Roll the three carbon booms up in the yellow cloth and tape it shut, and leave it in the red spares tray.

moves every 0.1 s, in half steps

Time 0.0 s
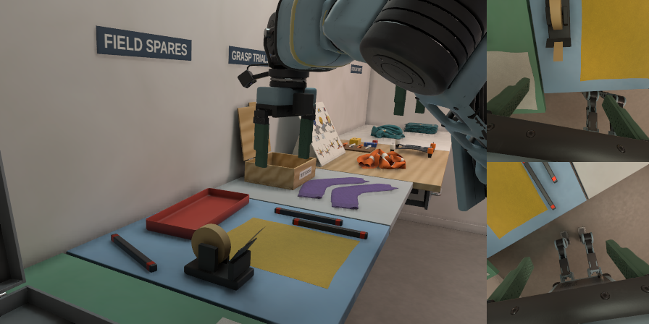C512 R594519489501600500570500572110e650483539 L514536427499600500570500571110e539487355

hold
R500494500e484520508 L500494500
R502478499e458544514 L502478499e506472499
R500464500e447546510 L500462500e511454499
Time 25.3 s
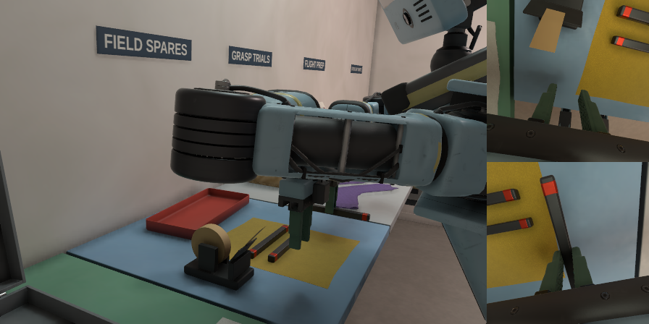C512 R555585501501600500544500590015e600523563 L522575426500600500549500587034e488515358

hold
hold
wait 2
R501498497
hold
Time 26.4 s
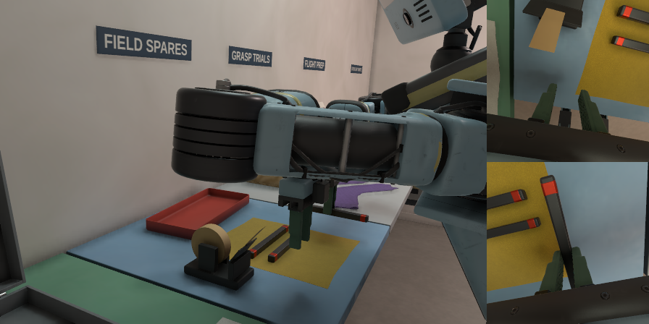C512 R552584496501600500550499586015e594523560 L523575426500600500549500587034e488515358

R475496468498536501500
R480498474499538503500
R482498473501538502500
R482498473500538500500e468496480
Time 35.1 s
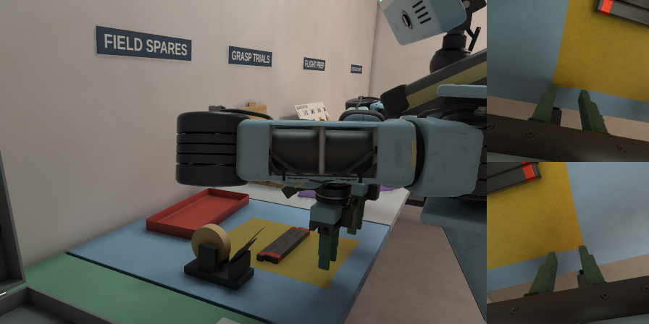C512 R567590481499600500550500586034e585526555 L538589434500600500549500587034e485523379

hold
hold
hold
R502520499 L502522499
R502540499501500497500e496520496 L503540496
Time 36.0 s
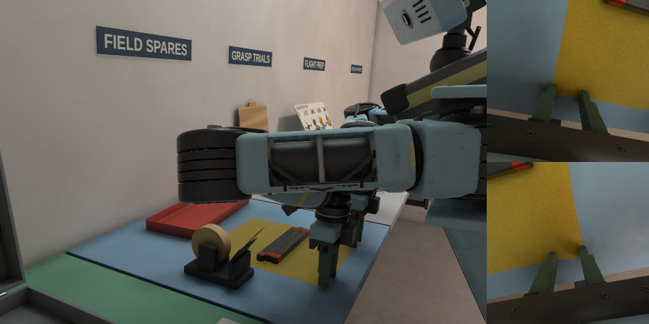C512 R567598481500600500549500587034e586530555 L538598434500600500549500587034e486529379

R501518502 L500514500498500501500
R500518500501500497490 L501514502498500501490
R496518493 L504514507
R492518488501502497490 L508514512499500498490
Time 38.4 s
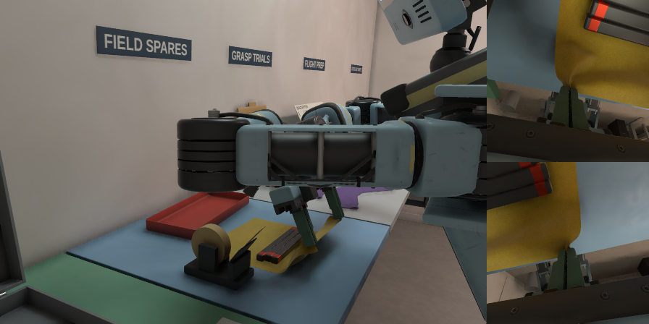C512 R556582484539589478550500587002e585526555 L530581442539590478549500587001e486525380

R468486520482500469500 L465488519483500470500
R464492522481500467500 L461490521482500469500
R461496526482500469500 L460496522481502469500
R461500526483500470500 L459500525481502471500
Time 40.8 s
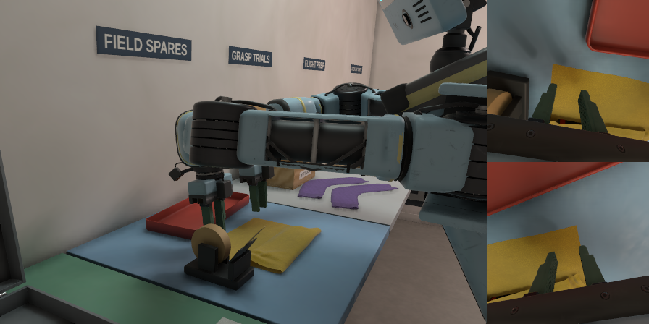C512 R508589514509599495549500587034e573516545 L480588468508600495549501587033e488521397

R469506522515500526500 L464506518518500527500
R487502509505500511500 L486502507
hold
hold
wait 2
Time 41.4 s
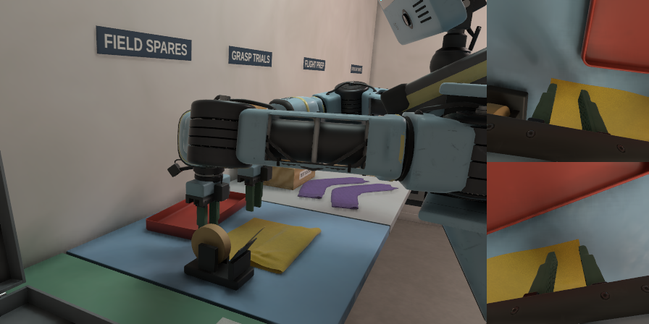C512 R505590516501600500550500587034e574515546 L477589469500600500549500587033e487521395

R497520499 L500522496e500500500
R496540496501500502500 L498542492e499512498
R497542495 L498544492
R499532498 L499532494
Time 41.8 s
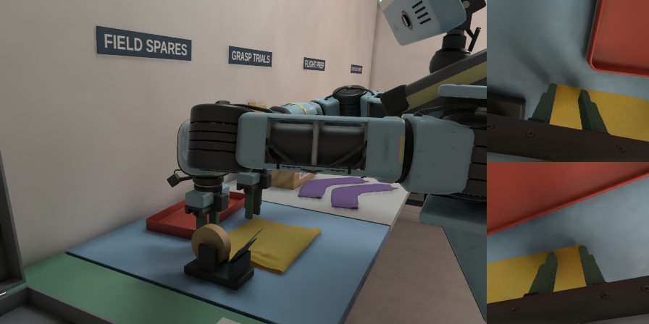C512 R505596515500600500550500587034e573519545 L476595468500600500550500587033e487523394

R498524501 L499524498
R500522500 L500522500
L500520500
R499518498501500497490 L501520502500500500490
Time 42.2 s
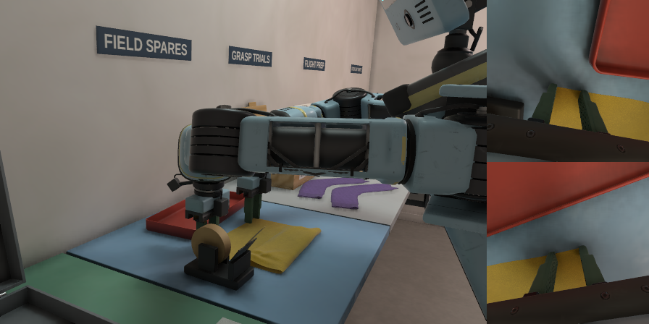C512 R504598515499600500550500587034e572520545 L476597468499600500549500587033e487524395

R496518493 L505520506
R494518487502500499490 L509520513499500498490
R494518487500500500490 L510520515499500498490
R495518489499498498492 L509520513499500498490
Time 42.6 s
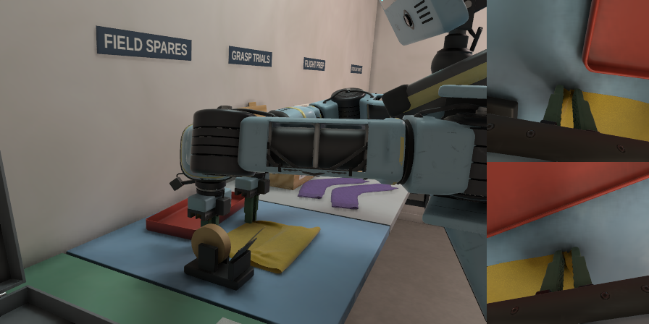C512 R503598513499600500550500587013e571520543 L477597470499600500549500587014e488525397

R496518491501498497493 L506520508499500498493
R496518493 L505520506499500498494
hold
R501510497500500500500 L503514501
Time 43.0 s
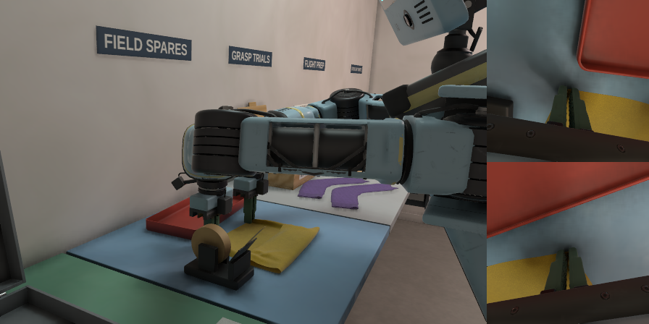C512 R502598512500600501549500587006e570520542 L478597472499600500549500587005e488525398

R508472498502500504500 L507476496502500504500
R514434497504500507490 L511440490504500507490e494456474
R512438496 L509440491
R505476497 L506476495
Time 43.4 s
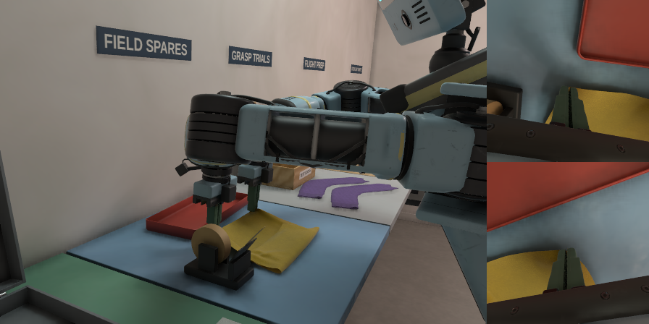C512 R505589511496600502549500587002e573514545 L480588470496600502549500587001e487519394

L500500500
hold
hold
hold
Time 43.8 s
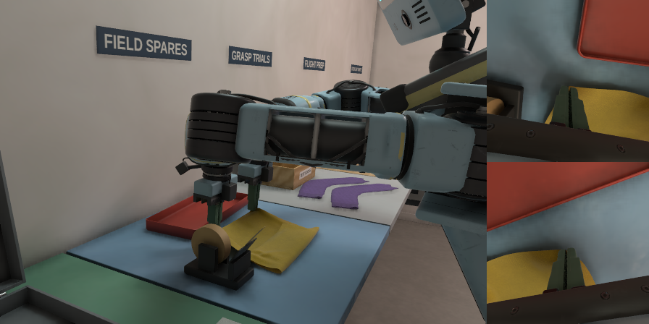C512 R504589511496600502549500587002e573514545 L480588470496600502549501587001e487519394

R502500499
R502500499 L500500500
hold
hold
hold
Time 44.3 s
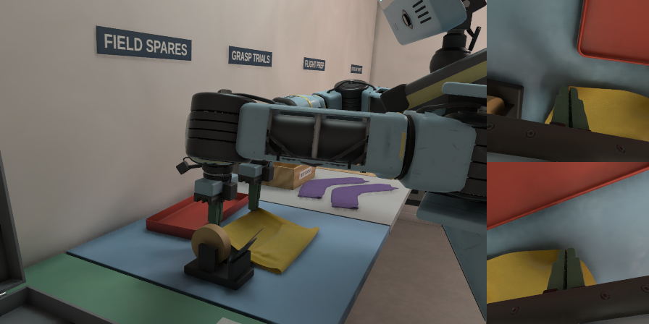C512 R505589511496600502549500587002e573514545 L480588470496600502549501587001e487518394

R514472493502500504500 L513474489502500504500
R531446487505500506500e526452516 L528446480505500506500
R547434477506500508500 L544434472506500508500
R557440467504500509500 L554442465504500509500
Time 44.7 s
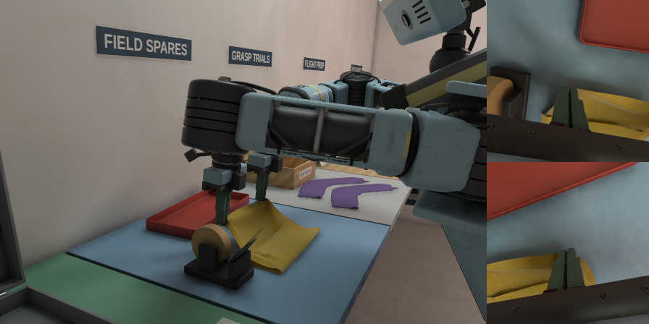C512 R509581509493600505549500587002e577506548 L484580467493600504549500587001e487513388

R564452462504500509500 L561454461504500509500
R567466460504500509500 L566468461504500509500
R569482459504500509500 L567482460504500509500e502476472
R569496459506500508500 L567496460504500507500e503480483
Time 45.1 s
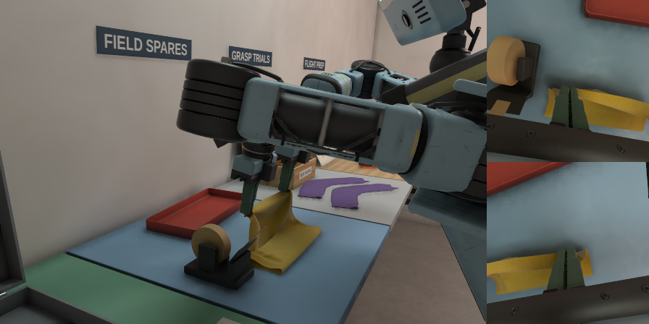C512 R525572500484598508549500587002e585499551 L499571458484598509549500587001e487507380

R566512461506500508500 L566510463504500509500e500488487
R562526463504500509500 L563524465506500508500
R558546465505500511500 L557544465504500509500
R551558468506500513500e472520485 L550556471505500511500
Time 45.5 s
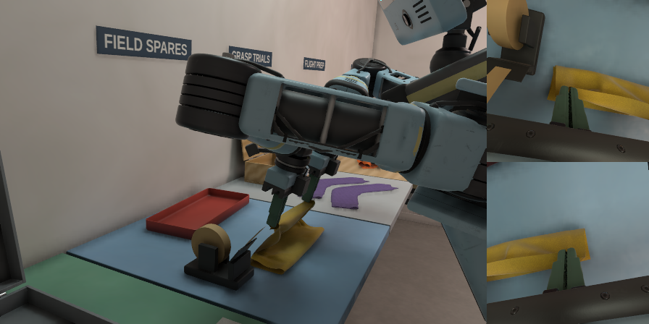C512 R539577492477596513549500587002e584499551 L513576451477597512549500587001e487507379

R538572477507500510500 L539568479506502513500
R526572485507500510520 L526570485508502512520
R513548491504500507500 L513546491
L505516497
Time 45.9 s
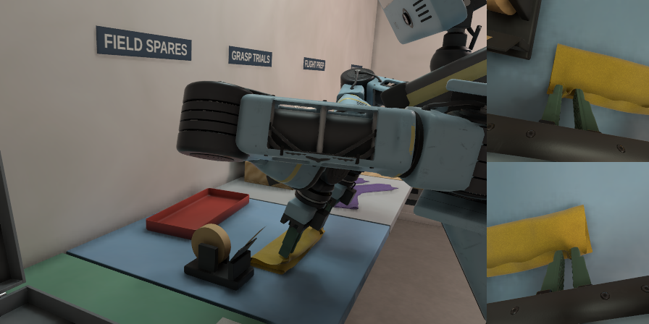C512 R545590489470594517549500587020e578507548 L519590447470594517550500587021e486516384

hold
R503498501499500498513 L500498500499500498513
R506490499494500487500 L503490496493500490500
R510480497488500479500 L507480492488500479500
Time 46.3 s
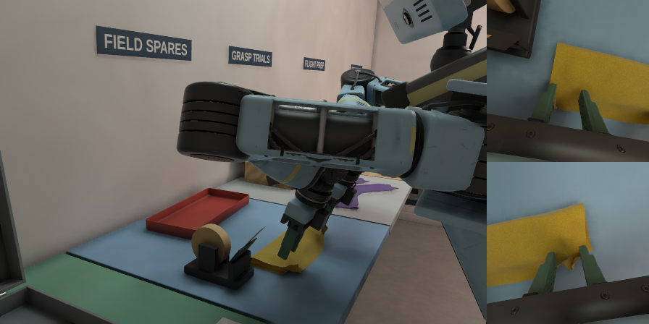C512 R546590489474595516549499587035e579506549 L519589447473595515550501587034e486515383

R509476505485500474500 L504476489485500474500e498478474
R506482513484500472500e529486519 L494480487484500472500e499482471
R501490520484500472500 L485490487484498472500
R495496522486500476500 L480496492486500476500
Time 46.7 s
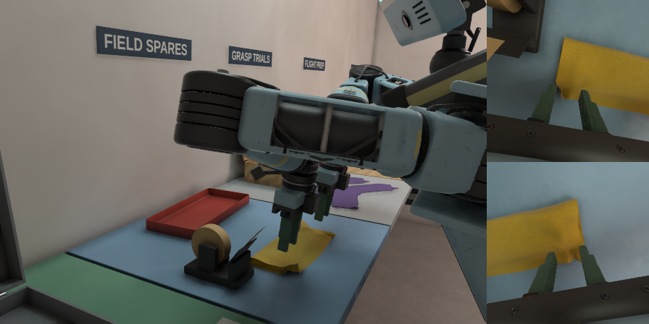C512 R547585491492600505549500587035e585503552 L518584444492600504549500587034e486512377

R499506516489500483500 L488506493489500483500
hold
L500500500
hold
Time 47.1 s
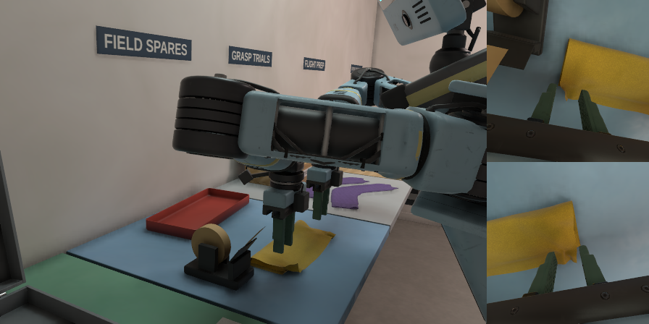C512 R547586493500600500549500587035e586505554 L517585444500600500549500587034e486513376

hold
hold
hold
R498502501 L498502501
hold
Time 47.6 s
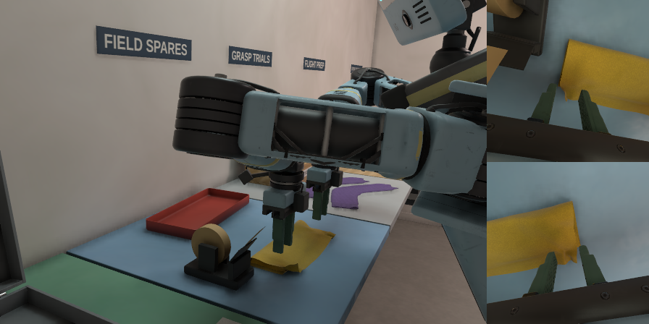C512 R547586493500600500549500587035e586505554 L517585444500600500549500587034e486513376

hold
hold
R506528508498500501500 L500528496504500498500
R511556513495500503500 L499556494505500497500
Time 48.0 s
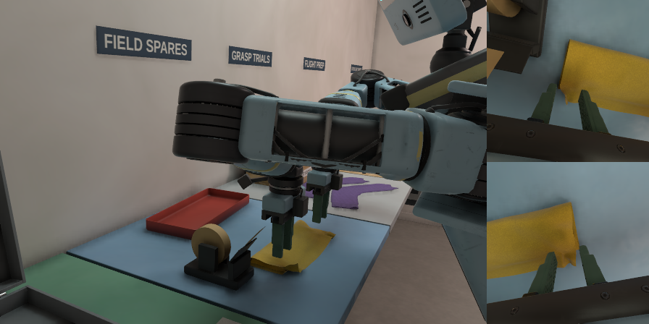C512 R547590494499600499549501587035e587506555 L517589443501600501549499587034e486515375

R509558509495500503500 L500556496505500497500
R502542504496500502500 L500540500505500497500
R500530500496500502500 L500530500e499516494
R500524500 L502526499504500498500e501508502
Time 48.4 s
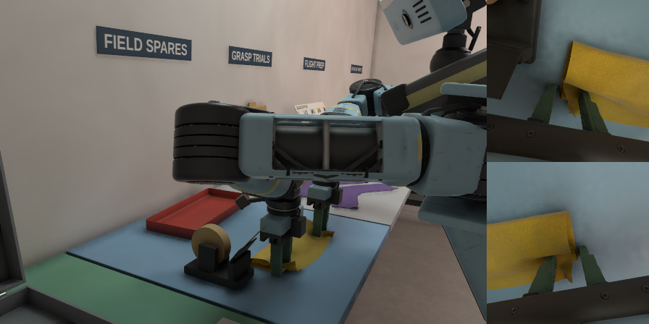C512 R548598495498600496549505587035e588513557 L516597443502600504549495587035e486521373

R500516500498500501500 L500514500e501502502
R500516500498500501489 L501514502499500498488e499510503
R497516495e496504497 L505514506501500497500e498514501
R491516487495500503486 L510514515504500496486e499514503
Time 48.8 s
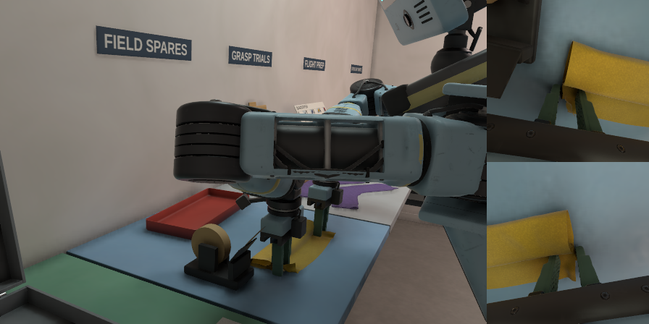C512 R548598494497600496549505587019e588513557 L517598443502600505549495587017e485521374

R488516481492500502500 L512514519506502495500e500510509
R491516487494500501493 L510514515504500496494
R490516485493500504494 L511514517506500495494
R495516489 L505514511504500496500
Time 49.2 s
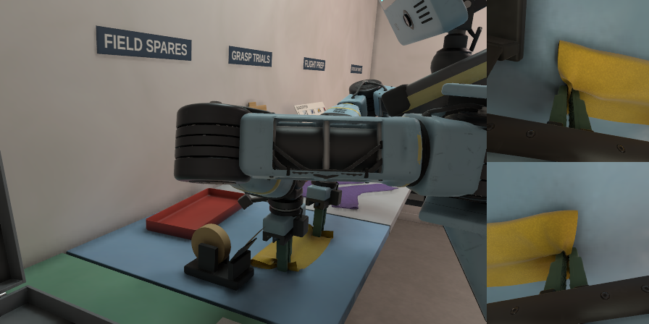C512 R546598492495600493549509587007e587514556 L518597446503600508549491587005e485521375

R496516491496500502500
R496512491497500499500 L504510507501500497500
R497492495506500495500 L503492505492500502500
R498470496515500490500 L501468502484500508500
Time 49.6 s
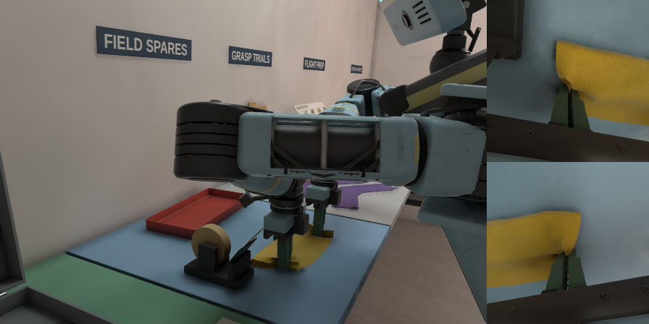C512 R546597491498600496549504587004e586513555 L518596447502600504549495587003e485521376

R500450500513500494495 L497448499488500508495
R503448501 L501448497495502503500
R503466501 L501468497
hold
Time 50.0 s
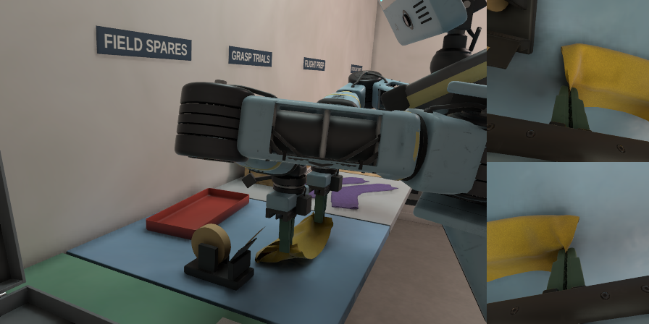C512 R546588491500600500549500587002e585507553 L519587446500600500550500587002e486515379

hold
hold
hold
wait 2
R506494508493502486500e509496505 L505494506494498487500e498500501
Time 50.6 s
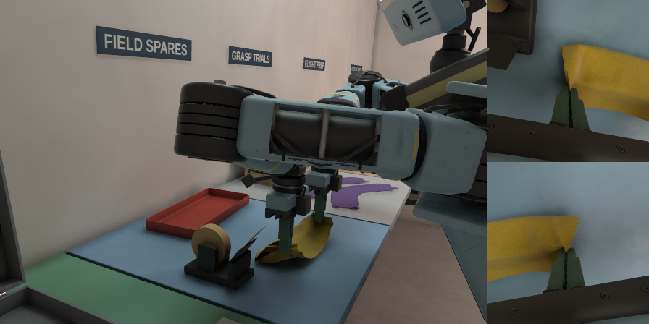C512 R546588491500600500549500587002e585507553 L518587446500600500550500587002e486515379

R513486518485502474500e515498513 L510486511485498474500e501500520
R515484522481500469500 L512484514481500469500
R517486516481500469500 L512484514482500469500
R516488514482500469500 L512488512482500469500
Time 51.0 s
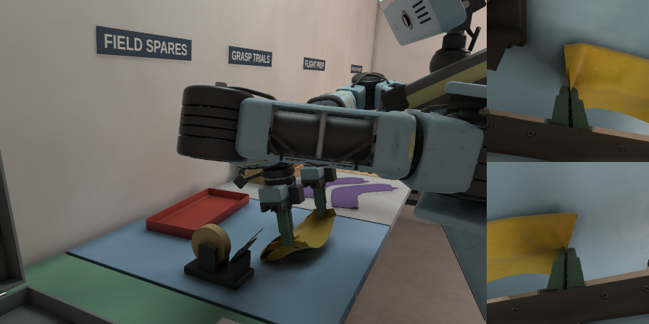C512 R549585495521597488550500587002e588509556 L521584449521597488549500587002e486516384

R513488513482500469500 L512488510482500469500
R512490512482500469500 L512488510482500469500
R512490510482500469500 L509490509482500469500
R510492506482500469500 L507492505483500470500
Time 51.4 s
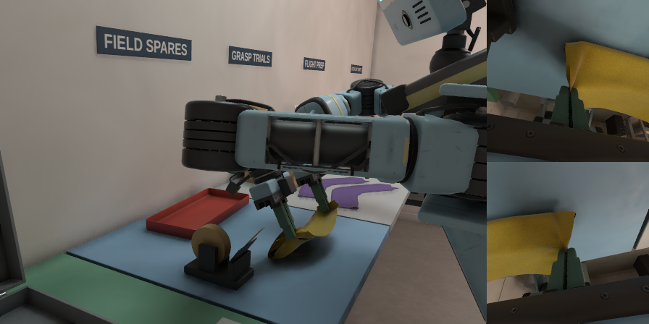C512 R552583498542587476550500587002e588513556 L523582451543587476549500587002e486521389

R509494505482500469500 L508494503483500470500
R508496503482500469500e481522489 L508496503482500469500e506522526
R508496503482500469500 L508496503481500469500
R510496502481500469500 L507496501481500469500
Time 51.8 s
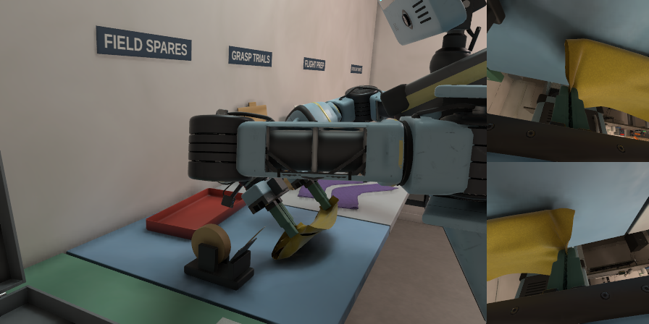C512 R553581499561571465550500587002e584519554 L525580452561571466549500587002e488526395

R509498500481500469500 L509498500482500469500
R507498501482500469500 L507498501482500469500
R506498499482498469500 L506496499483502470500
R507498501482498469500e477530480 L506498499483500470500
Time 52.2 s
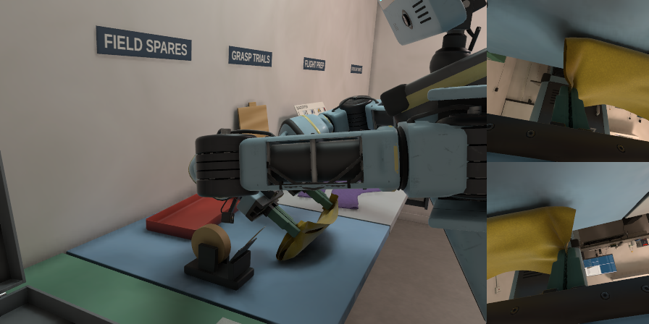C512 R555581499575550457550500587002e580526552 L526580452576550458549500587002e490534400

R503500501483500470500 L503500501483500470500
R487508509489500478500 L487508509487500478500
R471516519493500486500 L471518519491502487500e520506550
R459522525499500498500 L459524525497502499500e521478556
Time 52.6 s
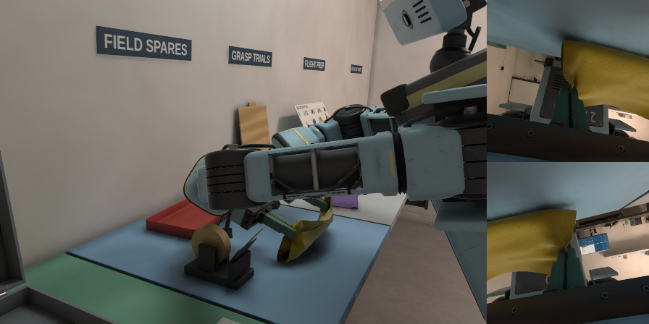C512 R552582501582532453550500587002e575533546 L523581454583532454549499587002e494540408

R454526529506500513500 L450526529506500513500e518472549
R455524527514500524500 L452524526514500524500e510474529
R460520522519500529500 L461522521517500530500e500474509
R469516518519498531500 L470516517518500531500e492468493
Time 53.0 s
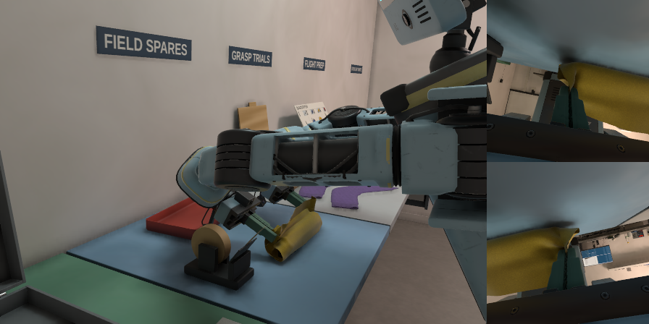C512 R542587506577547456550500587002e571532543 L514586459577547457549500587002e496534415

R479516512518498531500 L478516511518500531500e486466480
R487510509518500531500 L485510510520500532500e481460471
R490508507518502531500 L490510507519500533500e482460469
R491508504518500531500 L493508504518500531500e484458468
